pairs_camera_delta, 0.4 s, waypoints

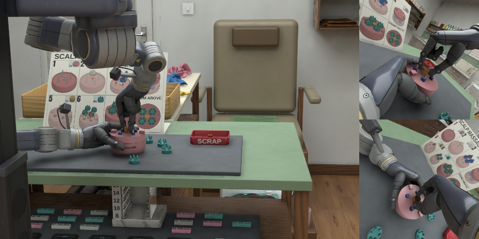R -153 19 1749, 1 98 19, -59 -15 79, 7, tips 15 31 124, 15 62 126, 6 44 67, -10 40 59, -21 41 53. L -151 57 1755, 95 28 -17, -27 40 -88, 96, tips 15 10 123, 23 -106 124, 4 -102 126, -12 -101 123, -28 -97 106. Base. Camera 485, -1 -98 -22

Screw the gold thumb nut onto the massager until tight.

R: rotation rx=+0.3 ry=+44.0 rz=+8.6 grip=-7 thumb thumb_x=+2 thumb_y=+12 thumb_z=-3 index index_x=+2 index_y=-13 index_z=-4 middle middle_x=+0 middle_y=+1 middle_z=-4 ring ring_x=+0 ring_y=+1 ring_z=-2 little little_x=+0 little_y=+1 little_z=-3 | L: position x=+0 y=+4 z=-1 rotation rx=-0.6 ry=+0.1 rz=+0.5 grip=-12 thumb thumb_x=-3 thumb_y=-11 thumb_z=+2 index index_x=-6 index_y=+8 index_z=+2 middle middle_x=+0 middle_y=+11 middle_z=+1 ring ring_x=+2 ring_y=+4 ring_z=+1 little little_x=+0 little_y=-1 little_z=-1 | base forward=+0 left=+0 turn_left=+0.0
